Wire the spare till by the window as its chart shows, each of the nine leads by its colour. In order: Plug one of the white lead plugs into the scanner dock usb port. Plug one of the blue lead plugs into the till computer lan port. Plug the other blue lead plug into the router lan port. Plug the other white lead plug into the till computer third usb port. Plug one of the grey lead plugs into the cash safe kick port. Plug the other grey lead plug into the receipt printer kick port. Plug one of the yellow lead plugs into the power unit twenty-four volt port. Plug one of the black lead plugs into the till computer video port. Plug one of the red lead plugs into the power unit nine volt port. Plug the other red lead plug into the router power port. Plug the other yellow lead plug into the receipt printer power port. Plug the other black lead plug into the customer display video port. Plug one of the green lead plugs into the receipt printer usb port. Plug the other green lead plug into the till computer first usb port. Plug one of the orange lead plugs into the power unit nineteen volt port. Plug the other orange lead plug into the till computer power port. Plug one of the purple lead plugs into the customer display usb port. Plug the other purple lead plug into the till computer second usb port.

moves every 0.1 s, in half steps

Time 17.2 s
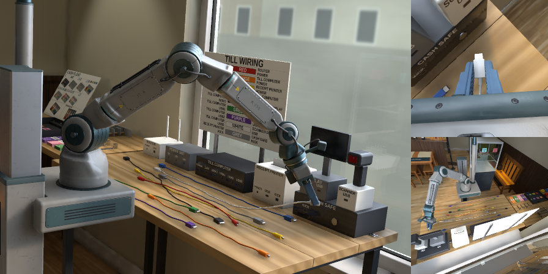C511 R593623649549587502506499400016e489527640

R533470478502448500500
R533470478500446500500
R533472480500446498500
R533478482500450500500
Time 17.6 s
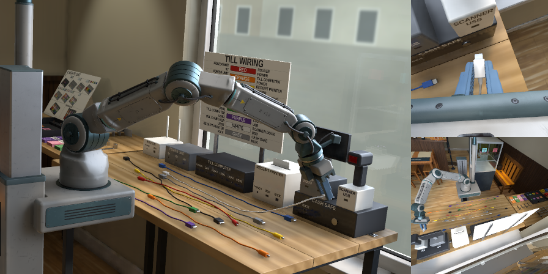C511 R600616644544587522544500410016e490540621

R531496490500458500500
R528516504500468500500
R523526513500478500500
R517526513500488498500
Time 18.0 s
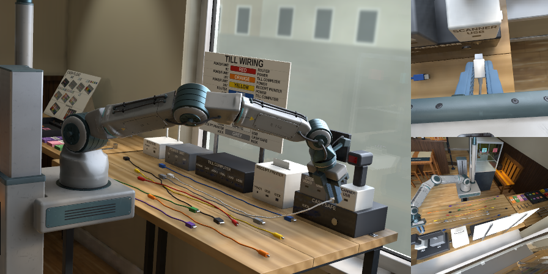C511 R606619645538587531563500422016e496554620

R511516509
hold
hold
hold
R500500500
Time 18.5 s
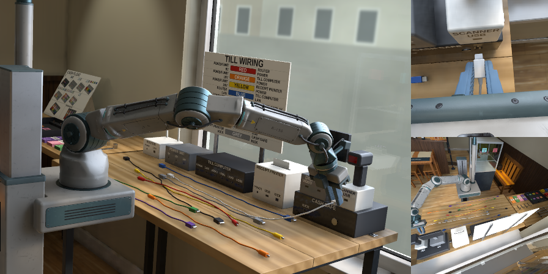C511 R606620646539587531563500423016e497556621

R508498508
R517496513
R517498515
R513498511
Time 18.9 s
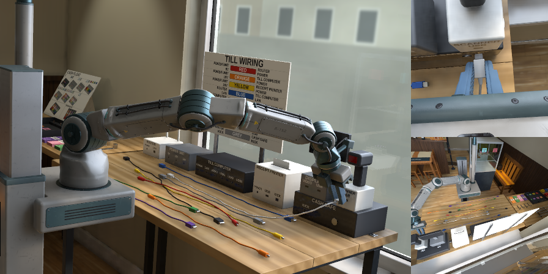C511 R609620648539587531563500423016e499558624

R510500507
R508502506
R506504506
R506502506
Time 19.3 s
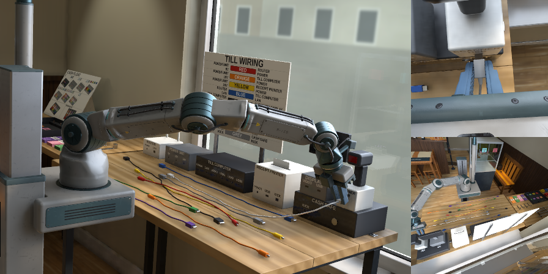C511 R611620649539587531563500423016e501560626

R508500508
R513502511
R519502515502500498500
R523502517
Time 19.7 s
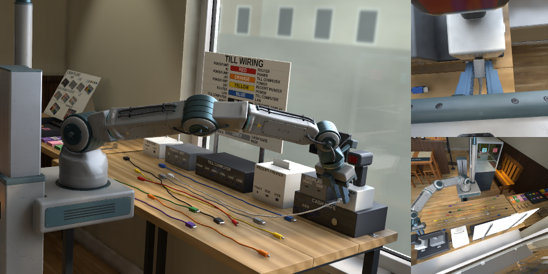C511 R612620650538587532564501423016e503562629

R521502515
hold
R513502509
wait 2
R508500506
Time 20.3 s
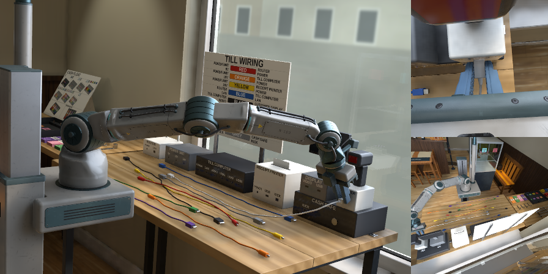C511 R613620651538587532563501423016e503563630

R504500504
R500500500
R496500496
R494500496
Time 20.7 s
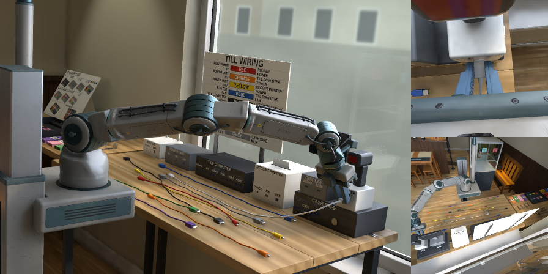C511 R613620651539586532563500423016e502561628

hold
R496500496
hold
hold
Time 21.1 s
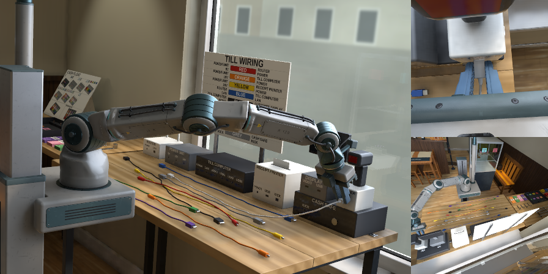C511 R613620651540586532563500423016e502561628

R494500496500500502513
hold
R498498496
hold
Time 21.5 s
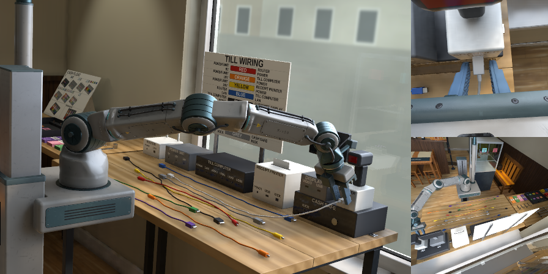C511 R612620650539586532563500423029e502561627

R500498504
R494484500
R488468499500504500500
R476462505500522500500e473440480
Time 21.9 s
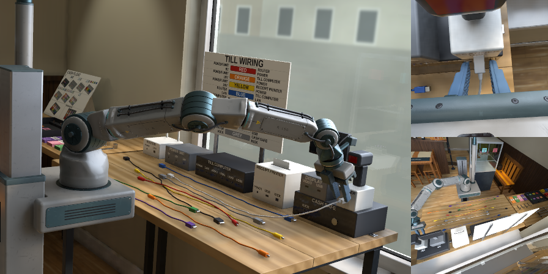C511 R611617650539586532562500422029e500558627

R465464520500540502500
R460474528502548504500
R460486530502548504500
R462498528502550504500
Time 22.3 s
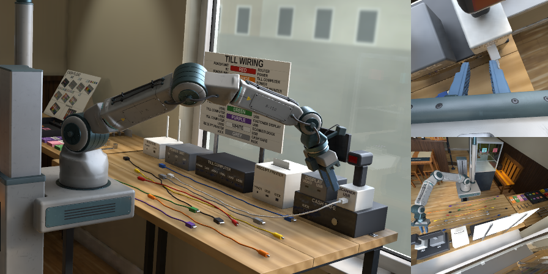C511 R603612655546587518533502406029e493539628

R462504528504550504500
R464512528504550504500
R463518526502550504500
R463520526502550502500
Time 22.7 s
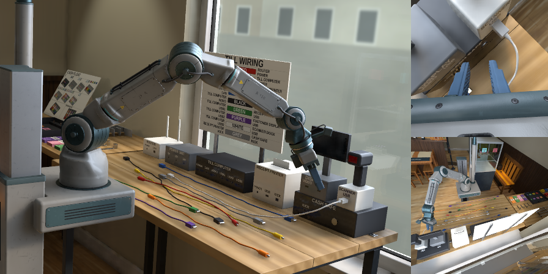C511 R595614660548588502496505400029e489526643

R462520528504550502500
R461522526504552502500
R461522526502552502500e493486579
R462520528502550500500
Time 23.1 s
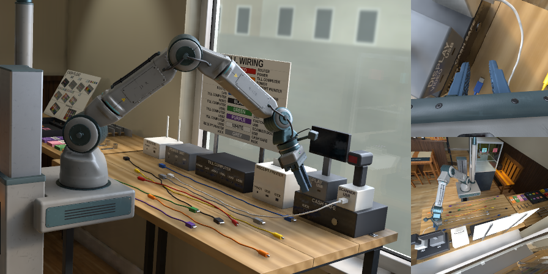C511 R587618666545588487459507409029e487521661

R459522526504550500500
R456524531504552500500
R454532533502548500500
R464546528502534500500
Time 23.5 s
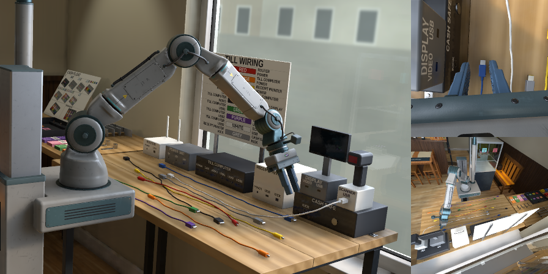C511 R577624673538588473429510431029e485521677

R477556515502518500500
R490552505
R496538502500502500500
R498520502
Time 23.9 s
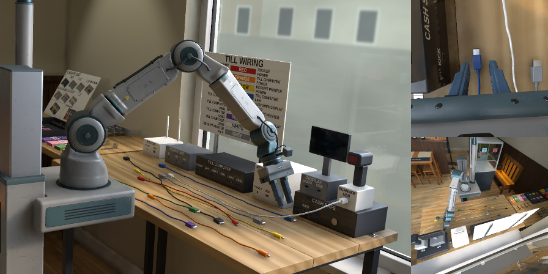C511 R574634675536589471423511437029e488526683

R500506500
hold
hold
R506512498500500500496
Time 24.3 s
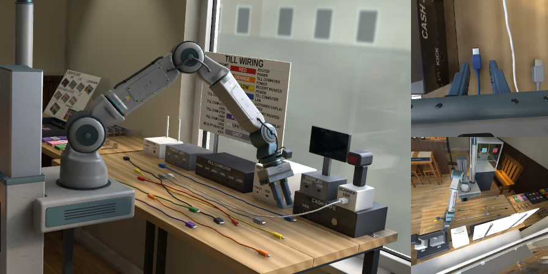C511 R575635675536589471423511437029e488526683

R512524497
R514532497
R512532497
R508530498
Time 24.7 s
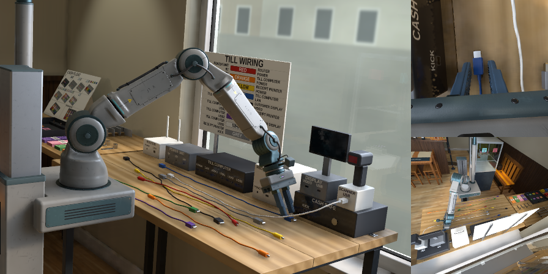C511 R577642674536589471423511437025e492531684

R504524502e512516497
R502516502500500500500e508510498
R500510500
R500506502
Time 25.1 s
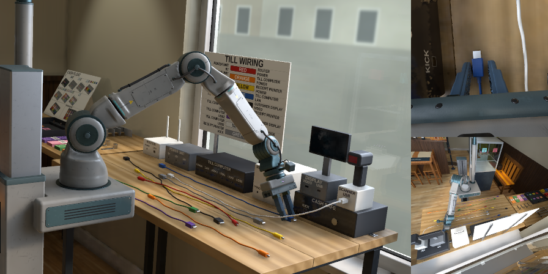C511 R578645674536588470423510437025e494534684

hold
hold
R500504502500500500475
hold
hold
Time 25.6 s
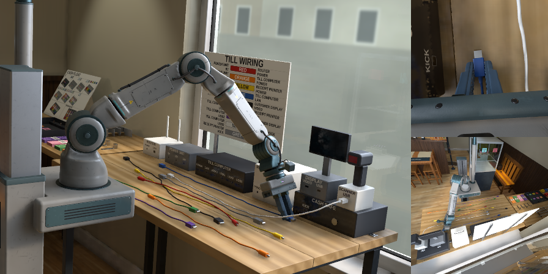C511 R578645674536588470423510437015e494534684

hold
hold
hold
R494482504500494502500
R489458511500486502500
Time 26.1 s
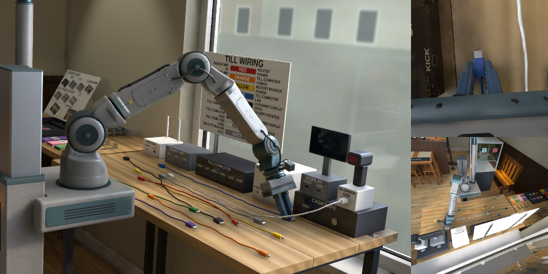C511 R577644675536589471424510436015e493533684

R485420519500480500500
R478402531500478500500
R453428559498470502500
R431472586498462502500e447452513
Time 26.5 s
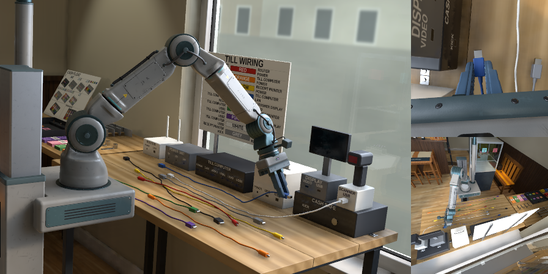C511 R571627682540589477437509423015e482519681

R420498601496458502500e449464527
R418506601496456502500e454470533
R418508599498456502500
R418508601498458502500
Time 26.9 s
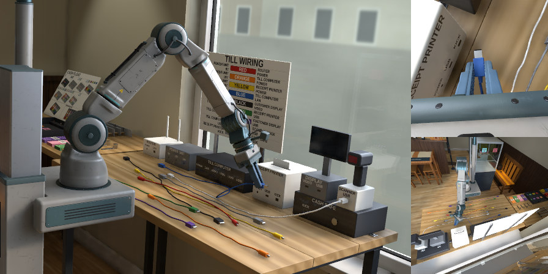C511 R554628704545588489465507407015e472512688

R416508601498458502500
R416508601498458500500
R415508597498458500500e458488534
R414508599498458500500
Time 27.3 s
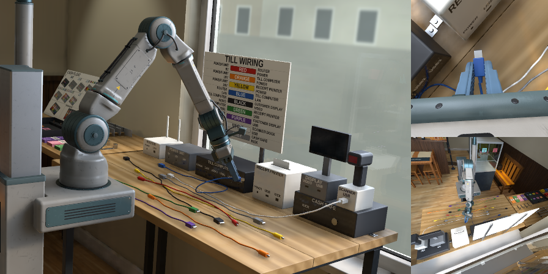C511 R535630725547588502496504400015e462509697

R416508599498458500500
R416508599498456500500
R413508597498456500500
R413508597498458500500
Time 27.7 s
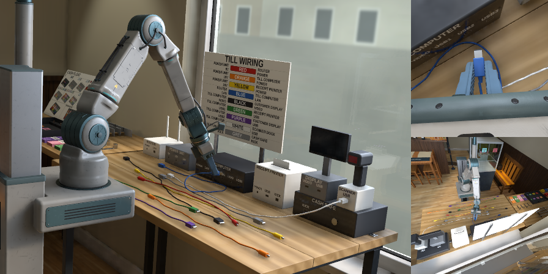C511 R517631747544588515528503404015e452508705

R414510599498458500500e476506527
R421512597498458500500
R444522579498464500500
R472532562500470498500
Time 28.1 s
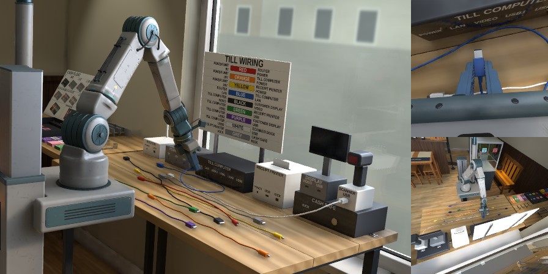C511 R501634767538589526555500417015e448511712

R496536540500480500500
R509528523500490500500
R512516507500496500500
hold
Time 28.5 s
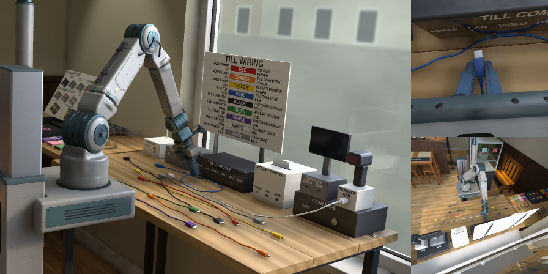C511 R501641773536589529563500423015e449516719

hold
hold
hold
hold
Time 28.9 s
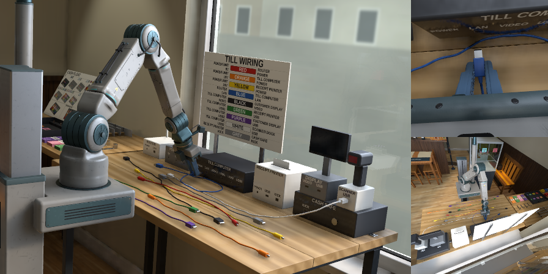C511 R501641773536589529563500423015e448516719

R516498507502500498500
R531498516504500496500
R527500516504500496500
R517498511
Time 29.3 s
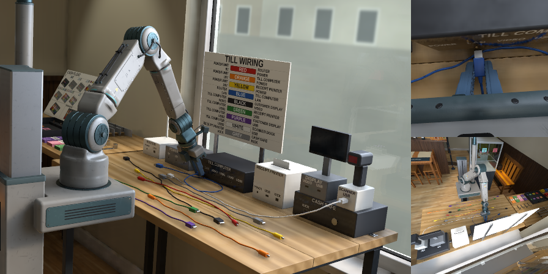C511 R506641776538587531563500423015e448518721

R510498507
R510500505
R508502506
R508500508
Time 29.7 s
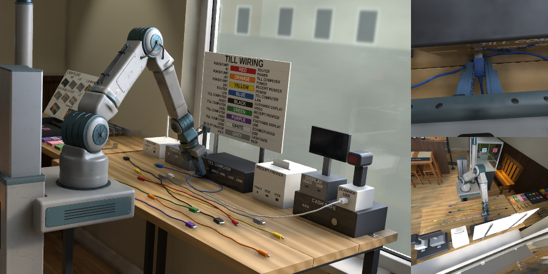C511 R507640777538587531563500423015e451519720

R510502507
R513500511
R519500515
R525500521502500500500
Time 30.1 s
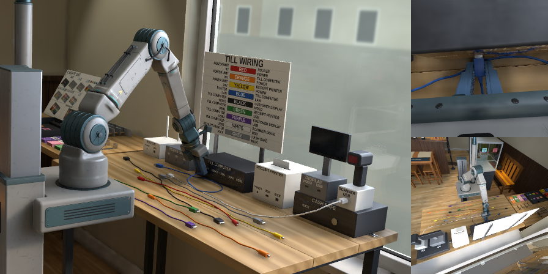C511 R509640778537588530563500423015e457519717

R525500519
hold
hold
R519500515
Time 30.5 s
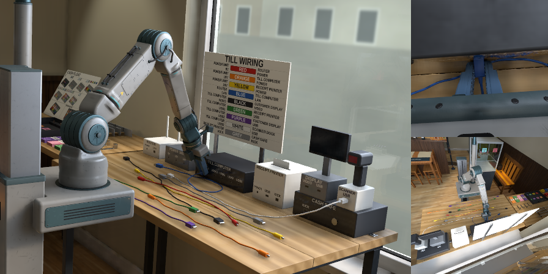C511 R509641779537588530563500423014e460520716

R519500517
hold
hold
R517500513
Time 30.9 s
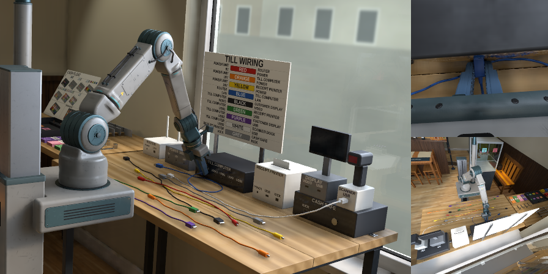C511 R509641779537588530563500422014e461520715

R513500509
R508500506e483498513
R504498502e483498511
R500498500
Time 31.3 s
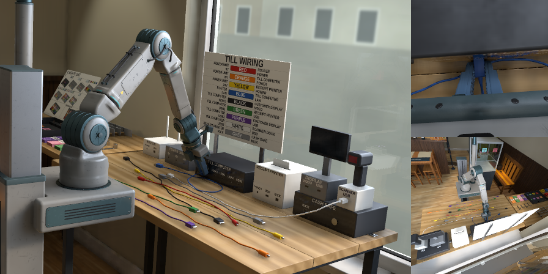C511 R509641779537587531563500423014e459520717

R498498496
R498498496
hold
R498498496
hold
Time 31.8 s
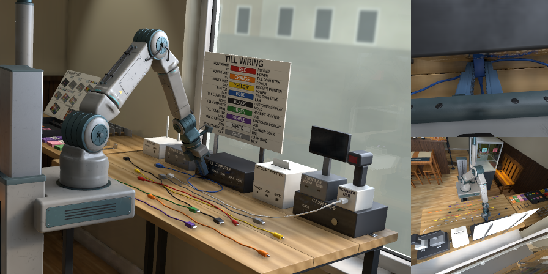C511 R509641779538587532563500423014e456519718

R498498496500500500513
hold
hold
hold
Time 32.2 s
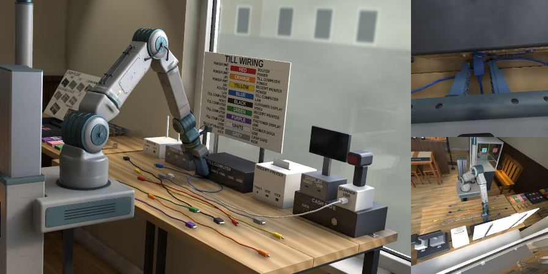C511 R509640778538587532564500423027e456519718

R498498500
R494484496
R488468497500496500500
R473462512500476500500
